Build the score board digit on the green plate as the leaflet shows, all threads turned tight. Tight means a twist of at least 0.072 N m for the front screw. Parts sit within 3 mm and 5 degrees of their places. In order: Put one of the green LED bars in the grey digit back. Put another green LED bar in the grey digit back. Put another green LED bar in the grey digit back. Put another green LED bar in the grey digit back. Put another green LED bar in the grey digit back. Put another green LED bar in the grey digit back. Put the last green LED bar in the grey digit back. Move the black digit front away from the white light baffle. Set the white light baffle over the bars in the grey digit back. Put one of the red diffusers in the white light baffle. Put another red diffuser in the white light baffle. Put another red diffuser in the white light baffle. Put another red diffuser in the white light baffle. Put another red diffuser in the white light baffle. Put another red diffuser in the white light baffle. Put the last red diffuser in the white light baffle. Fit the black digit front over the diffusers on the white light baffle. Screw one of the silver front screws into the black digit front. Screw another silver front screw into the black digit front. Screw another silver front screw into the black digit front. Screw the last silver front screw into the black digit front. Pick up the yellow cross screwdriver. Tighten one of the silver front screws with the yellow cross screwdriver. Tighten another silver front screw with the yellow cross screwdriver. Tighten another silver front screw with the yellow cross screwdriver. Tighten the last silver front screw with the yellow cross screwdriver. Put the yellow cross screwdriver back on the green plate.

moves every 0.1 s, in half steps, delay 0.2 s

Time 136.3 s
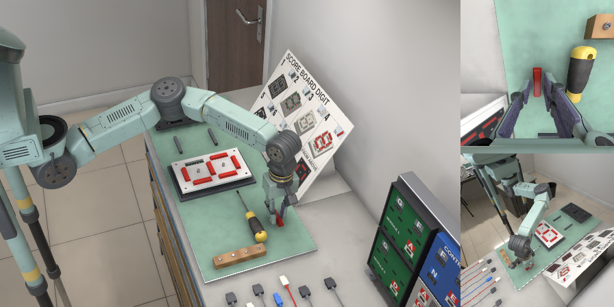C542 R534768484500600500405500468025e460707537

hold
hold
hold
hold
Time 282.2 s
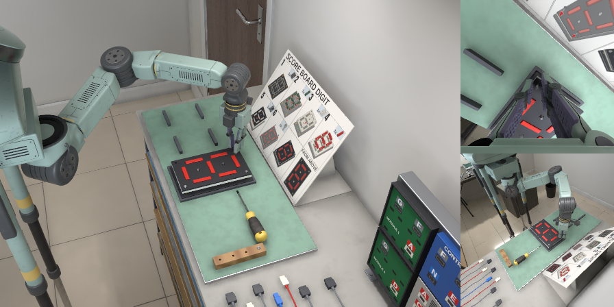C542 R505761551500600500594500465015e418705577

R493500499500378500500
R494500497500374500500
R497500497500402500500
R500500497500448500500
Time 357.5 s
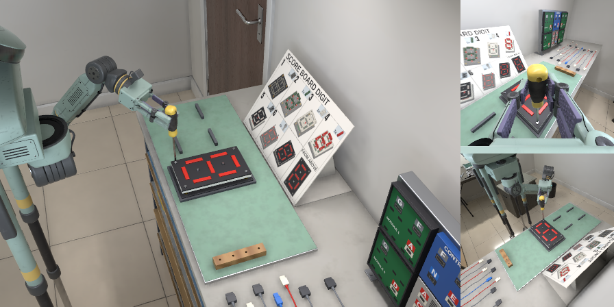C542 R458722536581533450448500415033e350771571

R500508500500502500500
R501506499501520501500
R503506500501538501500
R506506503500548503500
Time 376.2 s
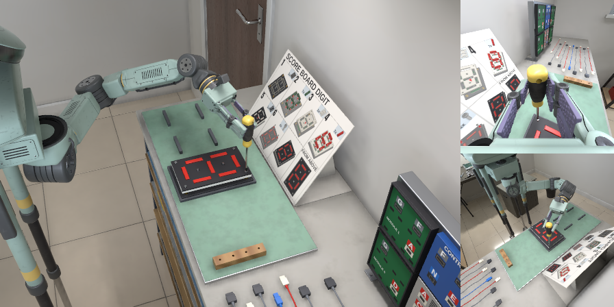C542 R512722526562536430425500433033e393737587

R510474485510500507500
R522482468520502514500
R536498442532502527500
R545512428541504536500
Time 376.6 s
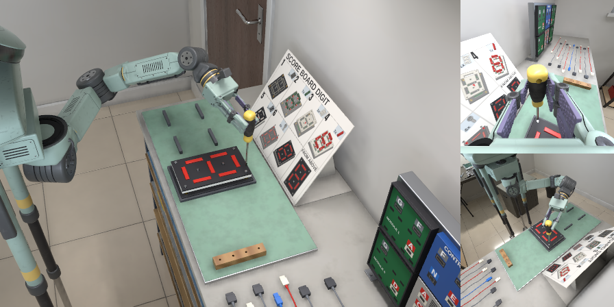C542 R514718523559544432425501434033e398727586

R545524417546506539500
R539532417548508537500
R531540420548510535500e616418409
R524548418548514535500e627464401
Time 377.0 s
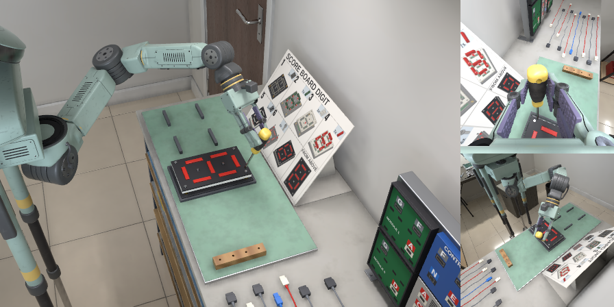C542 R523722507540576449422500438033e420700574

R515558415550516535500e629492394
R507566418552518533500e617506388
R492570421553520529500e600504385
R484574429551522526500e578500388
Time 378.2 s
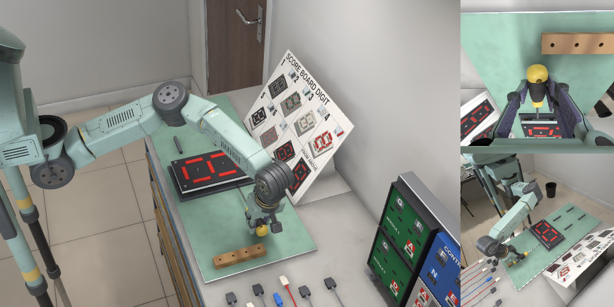C542 R519765472491595529405500469033e464701521

hold
hold
hold
R500500500500500500514
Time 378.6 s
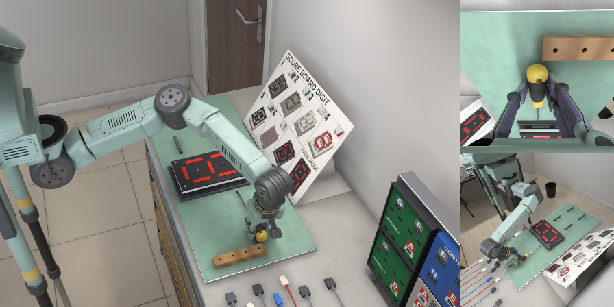C542 R519768472491595528405500469033e465703522

hold
hold
hold
hold
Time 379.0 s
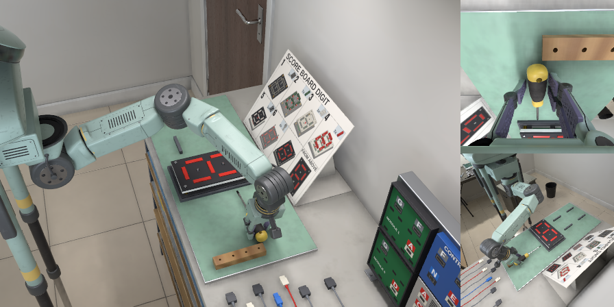C542 R519768472491595528405500469047e465703522

hold
R500490500
R500474500
R499450499499500499523
R496426499494500497500
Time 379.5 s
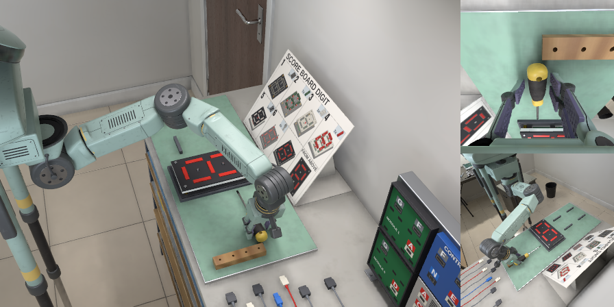C542 R520766472491595528405500469047e465702521

R494408500484500496500
R490396501476500493500
R489408500475500491500
R492434500480500494500
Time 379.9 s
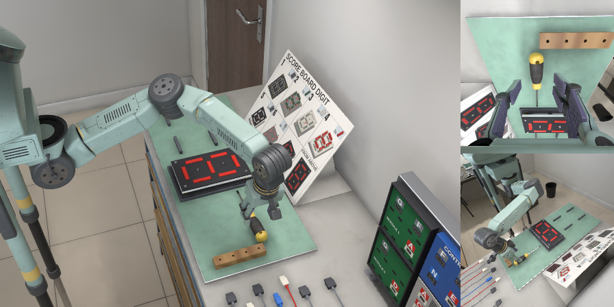C542 R518748472494598518405500469068e460694526

R496462499487500498500
R499486499494500500500
R500498500
hold
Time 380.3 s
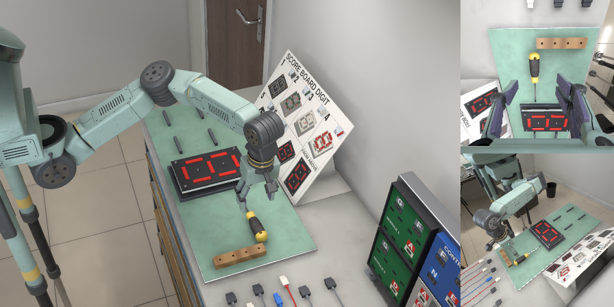C542 R517738472497600508405500469070e456690531

hold
hold
hold
hold
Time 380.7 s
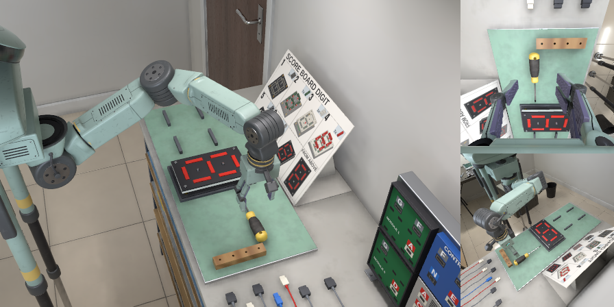C542 R517738472497600508405500469070e456690531

hold
hold
hold
hold
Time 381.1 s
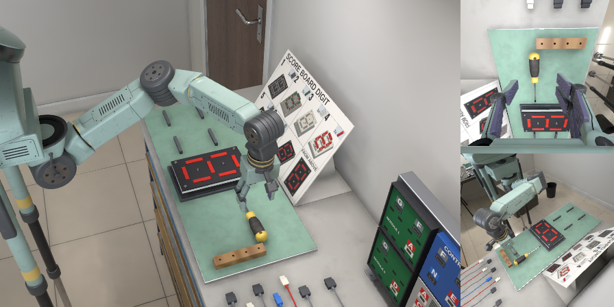C542 R517738472497600508405500469070e456690531

done
